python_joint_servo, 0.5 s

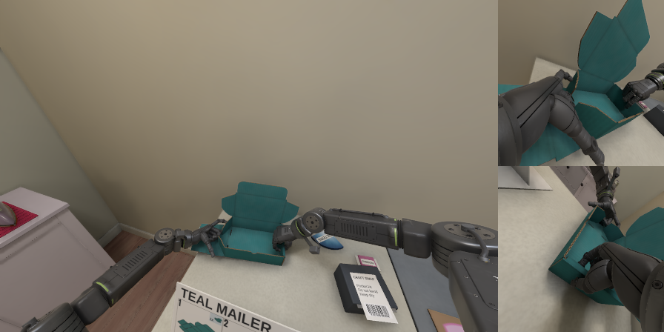R joints 70 52 -100 96 99 -35 -43, 479 -163 836, 1 -1 -100, 27 96 -1, 2, tips 12 27 105, 19 42 100, 5 41 57, -8 37 46, -18 35 43. L joints 37 32 -55 67 130 -46 -15, 525 56 856, -38 -86 -34, -92 39 6, 81, tips 10 26 96, 21 -111 82, 5 -40 65, -9 -34 56, -18 -33 50. Torso joints 759. Base. Camera 142 -9 1449, 83 -8 -56, -10 -100 0
right.servo_j([1.216, 0.910, -1.743, 1.674, 1.735, -0.611, -0.758])
right.gripper.move(0.002)
right.move_thumb(0.012, 0.027, 0.105)
right.move_index(0.019, 0.042, 0.100)
right.move_middle(0.005, 0.041, 0.057)
right.move_ring(-0.008, 0.037, 0.046)
right.move_little(-0.018, 0.035, 0.043)
left.servo_j([0.639, 0.557, -0.961, 1.164, 2.269, -0.804, -0.258])
left.gripper.move(0.081)
left.move_thumb(0.010, 0.026, 0.096)
left.move_index(0.021, -0.111, 0.082)
left.move_middle(0.005, -0.040, 0.065)
left.move_ring(-0.009, -0.034, 0.056)
left.move_little(-0.018, -0.033, 0.050)
torso.move(0.759)
base.move(0.000, 0.000, 0.000)

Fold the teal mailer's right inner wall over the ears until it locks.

right.servo_j([1.205, 0.910, -1.734, 1.667, 1.760, -0.608, -0.776])
right.gripper.move(0.000)
right.move_thumb(0.019, 0.065, 0.084)
right.move_index(0.017, 0.033, 0.094)
right.move_middle(0.005, 0.039, 0.055)
right.move_ring(-0.009, 0.037, 0.047)
left.servo_j([0.654, 0.681, -0.990, 1.361, 2.209, -0.759, -0.155])
left.gripper.move(0.045)
left.move_thumb(0.013, 0.000, 0.106)
left.move_index(0.013, -0.071, 0.106)
left.move_middle(0.005, -0.037, 0.062)
left.move_ring(-0.009, -0.034, 0.055)
left.move_little(-0.017, -0.032, 0.049)
